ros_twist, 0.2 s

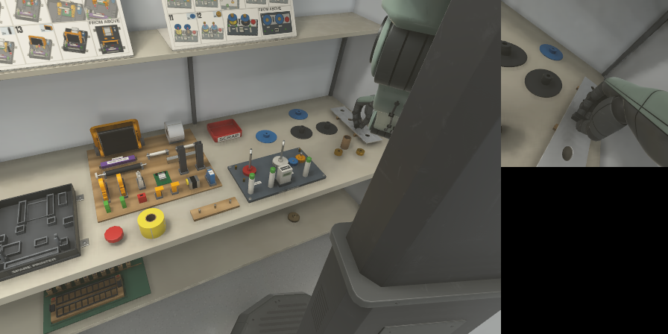R 716 -322 37, 0 0 -100, 97 24 0, 6, tips 20 43 148, 30 68 150, 9 69 149, -13 52 67. Base. Camera -332 297 747, 74 -11 -67, -10 -99 6

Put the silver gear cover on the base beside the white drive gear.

twist: {linear: {x: 0.000, y: 0.000, z: 0.037}, angular: {x: 0.00, y: 0.00, z: 0.00}}
gripper: {position: 0.000}
thumb: {thumb_x: 0.000, thumb_y: 0.000, thumb_z: 0.000}
index: {index_x: 0.000, index_y: 0.000, index_z: 0.000}
middle: {middle_x: 0.000, middle_y: 0.000, middle_z: 0.000}
ring: {ring_x: 0.000, ring_y: 0.000, ring_z: 0.000}
cmd_vel: {linear: {x: 0.000, y: 0.000}, angular: {z: 0.00}}
